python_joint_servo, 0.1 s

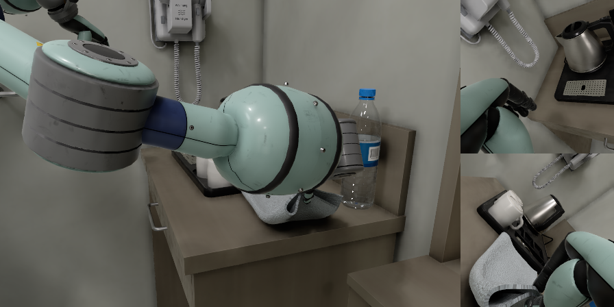R joints -25 67 21 70 138 -53 -104, 440 -635 877, 48 3 -88, 67 64 38, 0, tips 15 35 125, 17 52 126, 7 45 63, -10 43 56. L joints 101 8 -87 107 -116 96 -84, 482 -84 1092, 0 0 -100, -100 0 0, 96, tips 15 12 123, 21 -106 124, 4 -106 125, -13 -107 122. Torso joints 427. Camera -191 -787 1135, 86 42 -27, 44 -90 0
right.servo_j([-0.437, 1.175, 0.362, 1.215, 2.400, -0.924, -1.820])
right.gripper.move(0.000)
right.move_thumb(0.015, 0.035, 0.125)
right.move_index(0.017, 0.052, 0.126)
right.move_middle(0.007, 0.045, 0.063)
right.move_ring(-0.010, 0.043, 0.056)
left.servo_j([1.755, 0.141, -1.526, 1.859, -2.031, 1.678, -1.458])
left.gripper.move(0.096)
left.move_thumb(0.015, 0.012, 0.123)
left.move_index(0.021, -0.106, 0.124)
left.move_middle(0.004, -0.106, 0.125)
left.move_ring(-0.013, -0.107, 0.122)
torso.move(0.427)

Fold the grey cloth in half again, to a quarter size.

right.servo_j([-0.342, 1.317, 0.193, 1.280, 2.340, -0.860, -1.614])
right.move_thumb(0.016, 0.050, 0.120)
right.move_index(0.019, 0.038, 0.121)
right.move_middle(0.007, 0.044, 0.063)
left.servo_j([1.755, 0.139, -1.526, 1.858, -2.031, 1.678, -1.458])
